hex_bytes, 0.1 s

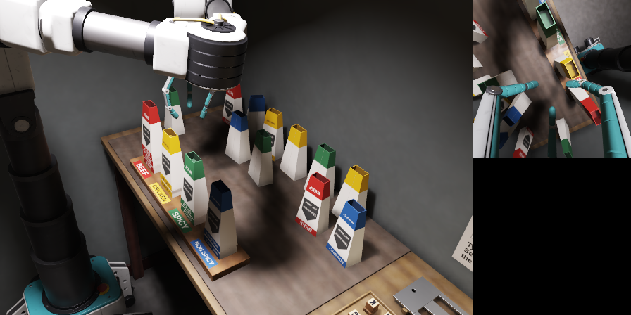R -113 549 996, -2 100 -1, -90 -2 43, 68, tips 0 -41 200, 35 20 200, -35 20 200. Base. Camera 1616, 2 58 82, 100 -3 0

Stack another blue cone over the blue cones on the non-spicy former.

6FA7AC84F8027FD7EC9CC800800800800800800800800800800800800
